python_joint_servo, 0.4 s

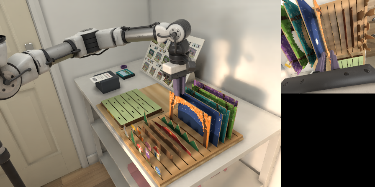R joints -30 89 82 89 -90 -97 31, 782 -142 185, 0 -1 -100, -100 0 0, 13. Torso joints 680. Base. Camera 344 -685 591, 39 77 -50, 86 -50 -9
arm.servo_j([-0.523, 1.560, 1.439, 1.558, -1.565, -1.690, 0.535])
arm.gripper.move(0.013)
torso.move(0.680)
base.move(0.000, 0.000, 0.000)

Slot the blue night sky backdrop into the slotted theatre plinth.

arm.servo_j([-0.441, 1.566, 1.433, 1.406, -1.551, -1.694, 0.605])
arm.gripper.move(0.025)
